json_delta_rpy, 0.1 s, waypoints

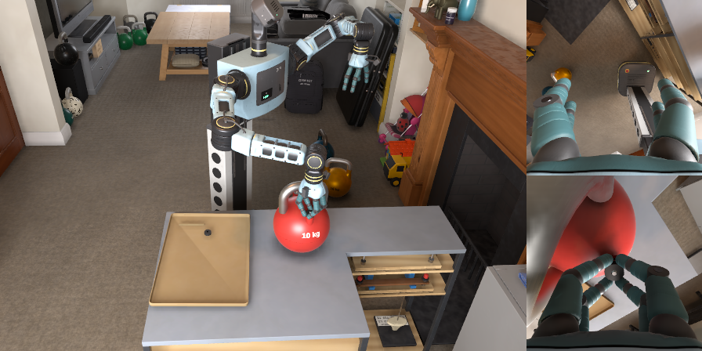R 537 -342 200, 0 0 -100, 100 -7 0, 3, tips 19 -9 131, 19 10 131, -19 8 131, -19 -10 131. L 367 272 426, 0 0 -100, 0 -100 0, 112, tips 19 66 131, 19 -66 131, -19 -66 131, -19 66 131. Base. Camera 1112 -1416 1158, -49 67 -56, 80 60 2

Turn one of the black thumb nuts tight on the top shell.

{"right": {"position": {"x": -0.1, "y": 0.0, "z": 0.7}, "rotation": {"roll": 0.3, "pitch": -0.2, "yaw": -43.4}, "grip": 0.00, "thumb": {"thumb_x": 0.0, "thumb_y": 4.9, "thumb_z": 0.0}, "index": {"index_x": 0.0, "index_y": -5.2, "index_z": 0.0}, "middle": {"middle_x": 0.0, "middle_y": -1.5, "middle_z": -0.7}, "ring": {"ring_x": 0.0, "ring_y": 5.2, "ring_z": 0.0}}, "left": {"position": {"x": 0.1, "y": -0.5, "z": 0.0}, "rotation": {"roll": 0.0, "pitch": -0.1, "yaw": 0.0}}, "base": {"forward": -0.1, "left": 0.6, "turn_left": 0.0}}
